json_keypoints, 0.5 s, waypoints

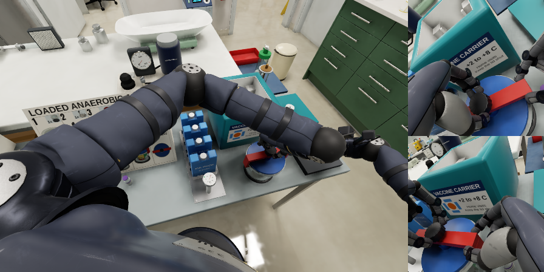R 521 -109 134, -57 67 -47, 76 65 0, 11, tips 15 28 124, 15 62 126, 7 45 62, -10 43 56, -22 42 51. L 471 -49 158, 0 0 -100, -72 -70 0, 29, tips 15 -23 124, 24 -68 125, 6 -68 125, -10 -40 63, -21 -39 56. Base. Camera 116 30 652, 52 24 -82, 42 -91 0
{"right": {"points": [589.8, -189.4, 189.6, 509.4, -118.6, 133.5, 532.6, -98.7, 133.5], "thumb": [14.8, 27.9, 124.4], "index": [15.2, 62.3, 125.9], "middle": [6.9, 44.6, 62.4], "ring": [-9.8, 42.8, 56.1], "little": [-22.1, 42.2, 51.2]}, "left": {"points": [470.8, -49.7, 277.8, 453.2, -66.5, 157.7, 488.4, -32.1, 157.8], "thumb": [15.1, -23.4, 124.3], "index": [23.7, -67.7, 125.1], "middle": [6.4, -67.5, 125.2], "ring": [-10.1, -40.3, 63.0], "little": [-21.0, -39.4, 56.5]}, "base": [0.0, 0.0, 0.000]}

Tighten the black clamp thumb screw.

{"right": {"points": [589.7, -189.4, 189.7, 513.3, -115.1, 133.5, 528.5, -102.1, 133.6], "thumb": [15.8, 36.8, 122.0], "index": [16.2, 53.4, 123.5], "ring": [-9.9, 43.0, 56.1], "little": [-21.7, 42.2, 51.1]}, "left": {"points": [471.4, -49.5, 277.3, 455.2, -45.2, 157.3, 487.6, -52.4, 157.3], "thumb": [15.6, -38.9, 120.3], "index": [22.5, -60.6, 123.1], "middle": [5.5, -60.2, 122.0], "ring": [-10.0, -41.3, 58.2], "little": [-20.7, -39.3, 53.2]}}
